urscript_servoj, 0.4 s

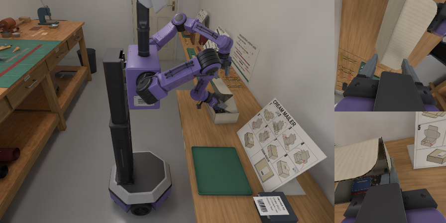R joints 127 8 36 123 -127 -75 163, 538 -74 135, 87 2 -49, 1 -100 -1, 6. L joints 131 21 55 87 -30 -87 0, 545 89 262, 10 -1 -99, -97 -23 -10, 69. Torso joints 739. Base. Camera 44 -1055 841, 11 79 -60, 99 -11 5
servoj([2.2115, 0.1482, 0.6226, 2.1457, -2.2236, -1.3126, 2.8414]) # right
rq_move(238) # right
servoj([2.2785, 0.3698, 0.9606, 1.5235, -0.5184, -1.5262, -0.0005]) # left
rq_move(67) # left
set_torso([0.739])
set_base([0.000, 0.000, 0.0000])

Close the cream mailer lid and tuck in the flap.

servoj([2.2101, 0.1459, 0.6237, 2.1420, -2.2220, -1.3102, 2.8388]) # right
rq_move(255) # right
servoj([2.1656, 0.2273, 1.0203, 1.3036, -0.3914, -1.6753, -0.1822]) # left
set_base([0.000, 0.000, -0.0003])
